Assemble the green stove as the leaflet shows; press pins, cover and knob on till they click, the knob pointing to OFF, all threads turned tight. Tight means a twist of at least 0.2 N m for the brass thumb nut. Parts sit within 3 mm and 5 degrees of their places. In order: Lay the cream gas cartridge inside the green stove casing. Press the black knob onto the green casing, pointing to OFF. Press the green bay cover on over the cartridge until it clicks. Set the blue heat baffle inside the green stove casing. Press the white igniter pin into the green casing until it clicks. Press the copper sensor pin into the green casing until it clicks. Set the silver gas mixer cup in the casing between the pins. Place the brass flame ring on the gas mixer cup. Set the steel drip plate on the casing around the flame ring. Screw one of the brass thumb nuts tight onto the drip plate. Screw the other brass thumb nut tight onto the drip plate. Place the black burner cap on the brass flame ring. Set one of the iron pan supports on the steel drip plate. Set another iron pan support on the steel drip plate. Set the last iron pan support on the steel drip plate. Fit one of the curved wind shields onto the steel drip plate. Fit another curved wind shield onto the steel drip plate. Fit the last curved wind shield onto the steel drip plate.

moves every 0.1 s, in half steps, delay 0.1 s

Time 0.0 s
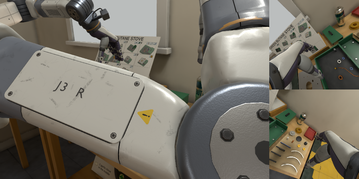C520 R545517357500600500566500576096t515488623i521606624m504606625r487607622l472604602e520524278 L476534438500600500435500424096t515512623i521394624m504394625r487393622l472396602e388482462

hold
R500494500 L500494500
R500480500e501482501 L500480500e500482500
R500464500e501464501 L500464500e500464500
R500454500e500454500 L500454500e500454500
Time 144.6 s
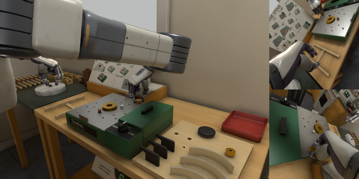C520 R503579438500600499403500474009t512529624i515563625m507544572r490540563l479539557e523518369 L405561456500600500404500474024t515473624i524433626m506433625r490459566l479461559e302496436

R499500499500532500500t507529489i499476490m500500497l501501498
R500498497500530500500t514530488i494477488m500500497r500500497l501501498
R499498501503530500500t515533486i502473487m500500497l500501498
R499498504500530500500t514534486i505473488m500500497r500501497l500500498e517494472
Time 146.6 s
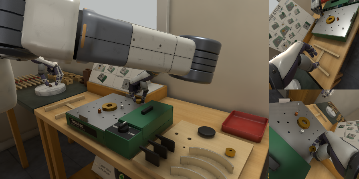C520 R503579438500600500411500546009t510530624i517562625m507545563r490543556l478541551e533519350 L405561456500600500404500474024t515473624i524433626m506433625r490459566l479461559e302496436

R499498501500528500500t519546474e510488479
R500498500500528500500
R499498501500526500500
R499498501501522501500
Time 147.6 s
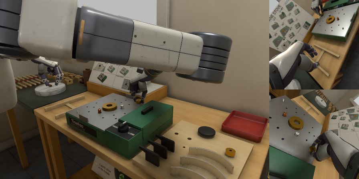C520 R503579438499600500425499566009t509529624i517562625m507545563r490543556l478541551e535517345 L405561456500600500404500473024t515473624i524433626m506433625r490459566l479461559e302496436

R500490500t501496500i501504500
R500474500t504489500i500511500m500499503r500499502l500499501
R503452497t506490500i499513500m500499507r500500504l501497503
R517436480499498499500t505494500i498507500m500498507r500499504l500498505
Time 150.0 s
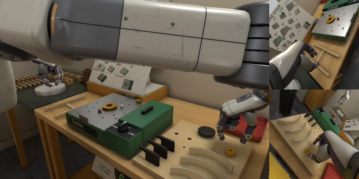C520 R569580364499600500406499534023t515520624i516573625m506544574r490540566l478539559e539508307 L404562456500600500404500473024t515473624i524433626m506433625r490459566l479461559e302496436

hold
R500500500
hold
R500504500
R501522501e501502510
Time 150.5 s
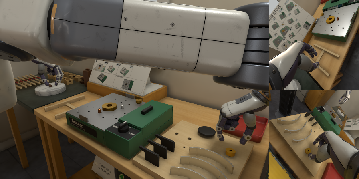C520 R569580364500600499406500534023t515520624i516573625m506544574r490540566l478539559e539508307 L404561456500600500404500473024t515473624i524433626m506433625r490459566l479461559e302496436

R501544504e503510523
R503552506
R503548503
R500530500501500499500
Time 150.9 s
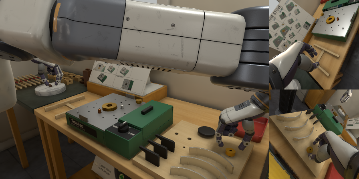C520 R569587365500600499406500534023t515520624i516573625m506544574r490540566l478539559e539510310 L404561456500600500404500473024t515473624i524433626m506433625r490459566l479461559e302496436

hold
hold
hold
hold
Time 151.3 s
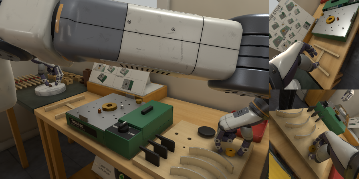C520 R569591365500600500406500534023t515520624i516573625m506544574r490540566l478539559e539511311 L404561456500600500404500473024t515473624i524433626m506433625r490459566l479461559e302496436

hold
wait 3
Rt500505500i499496500
hold
Ri499496500
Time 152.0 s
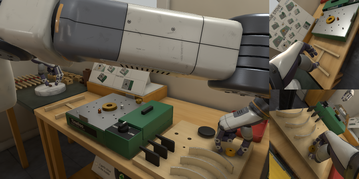C520 R569590365500600500406500534021t515522624i515572625m506544574r490540566l478539559e539511311 L404561456500600500404500473024t515473624i524433626m506433625r490459566l479461559e302496436

Rt500504500i500495500
Rt500504500i500495500
Ri500495500
Rt500504500i500495500
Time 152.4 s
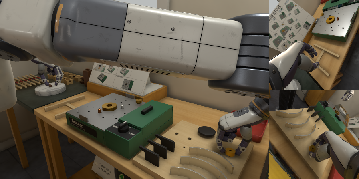C520 R569590365500600500406500534013t515527624i515567625m506543574r490540566l478539559e539511311 L404561456500600500404500473024t515473624i524433626m506433625r490459566l479461559e302496436

Rt500504500i500495500
Rt500502499i500496499
Rt501508498i502491497m500500498r500500498l500500498
Rt501515496i502485495m501500497r500500497l501500497
Rt501517495i502484495
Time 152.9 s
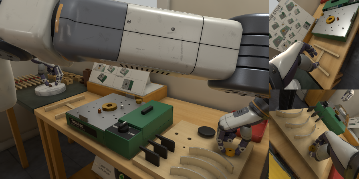C520 R569590365500600500406500534011t515528624i515564625m506544574r490540566l478539559e539511311 L404561456500600500404500473024t515473624i524433626m506433625r490459566l479461559e302496436

Rt501518495m500500497r500500497l501501497
Rt502518495i503484495m500500497r500500497
R499484501t502517495m500500497l501501498
R499458501m500500497r500500497l500500498
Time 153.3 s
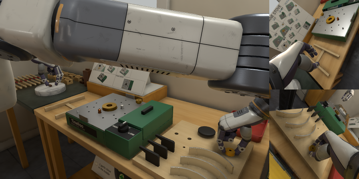C520 R569590365500600500406500534009t515529624i515564625m506544570r490540562l479540555e539511311 L404561456500600500404500473024t515473624i524433626m506433625r490459566l479461559e302496436

R499424501500498500500
R494396503m500500497r500501497l500500498
R470396513500494500500
R432420529500488500500m500500497l500501498
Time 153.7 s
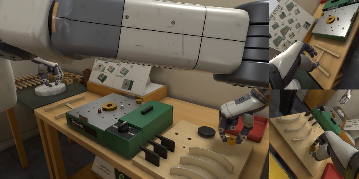C520 R569578366500600500406500533009t515529624i516564625m507544567r490540559l479540553e539507307 L404561456500600500404500473024t515473624i524433626m506433625r490459566l479461559e302496436

R397454545499482501500r499501498
R379478555499478501500
R373494558499478501500m500501498r499501499l500501499
R372500556501478501500
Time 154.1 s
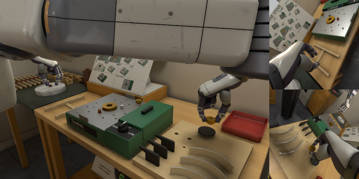C520 R549566374501600500402501521009t515529624i516564625m507544564r490541556l478541551e539503303 L404561456500600500404500473024t515473624i524433626m506433625r490459566l479461559e302496436

R372502556501478501500r500502499e506508528
R372500556501478501500e507510541
R370500558500476500500e508518555
R372500556500476503500e506524565
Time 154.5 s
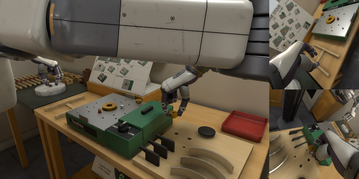C520 R523566385501600500400501506010t515529624i516564625m507545562r490543556l478542551e540506310 L404561456500600500404500473024t515473624i524433626m506433625r490459566l479461559e302496436

R375500556500478503500e503526576
R373500555501478501500e501524582
R372498556500478500500e496522592
R370498558500478500500
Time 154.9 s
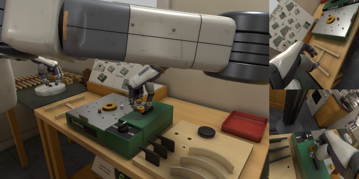C520 R501567394500600500400500492010t515529624i516564625m507545562r490543556l478542551e540510322 L404561456500600500404500474024t515473624i524433626m506433625r490459566l479461559e302496436

R372500556500478500500
R372500556501478501500
R372500556501478501500t503517495e461524619
R375500556501478501500e451518621
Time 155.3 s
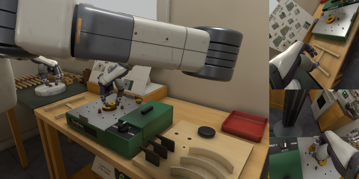C520 R476567405500600500403500477010t515529624i516564625m507545562r490543556l478542551e536515343 L404561456500600500404500473024t515473624i524433626m506433625r490459566l479461559e302496436

R372502556500476500500e439516625
R375504556500478500500e427516619
R397518545500482500500e433518594
R434538527501488501500e452522554
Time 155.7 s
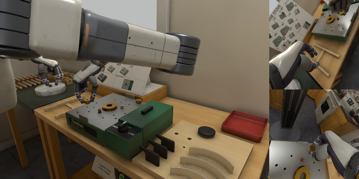C520 R451567416501600499407500462010t516529624i516564625m507545562r490543556l478542551e524518367 L404561456500600500404500473024t515473624i524433626m506433625r490459566l479461559e302496436

R470544513
R492526503
hold
hold
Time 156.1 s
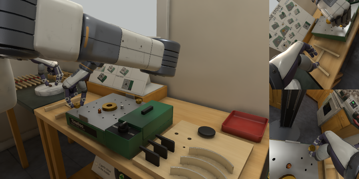C520 R442573420500600500410500457010t516529624i516564625m507545562r490543556l478542551e518522375 L404561456500600500404500474024t515473624i524433626m506433625r490459566l479461559e302496436

R500500500
hold
R500504500497500500500
R500510500496500499500
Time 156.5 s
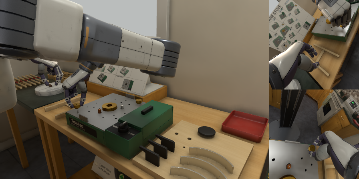C520 R442573419500600500410500457010t516529624i516564625m507545562r490543556l478542551e518522375 L404561456500600500404500473024t515473624i524433626m506433625r490459566l479461559e302496436

R499512501
R499512501
R500512500
R500512500
